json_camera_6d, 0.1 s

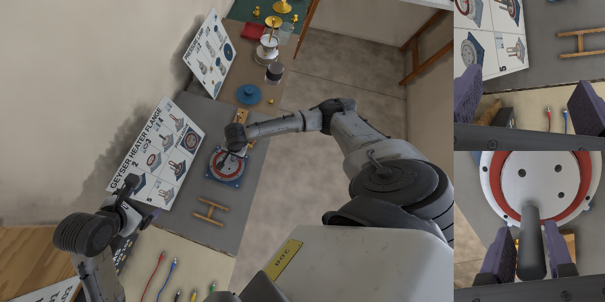R 30 13 772, 0 37 93, -92 -37 14, 33. L -247 153 520, 17 -5 98, 80 59 -11, 94. Base. Head -44 69. Camera 1684, 0 -36 -93
{"right": {"position": [0.030, 0.013, 0.772], "rotation": [-0.393, 0.856, -0.337, -0.920, -0.367, 0.140], "gripper": 0.033}, "left": {"position": [-0.247, 0.153, 0.520], "rotation": [0.572, -0.807, -0.144, 0.802, 0.588, -0.106], "gripper": 0.094}, "base": [0.000, 0.000, 0.000], "head": [-0.776, 1.199]}

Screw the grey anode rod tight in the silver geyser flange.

{"right": {"position": [0.030, 0.012, 0.772], "rotation": [0.035, 0.930, -0.366, -0.999, 0.031, -0.016], "gripper": 0.033}, "left": {"position": [-0.247, 0.152, 0.520], "rotation": [0.572, -0.807, -0.144, 0.802, 0.588, -0.106], "gripper": 0.094}, "base": [0.000, 0.000, 0.000], "head": [-0.776, 1.199]}
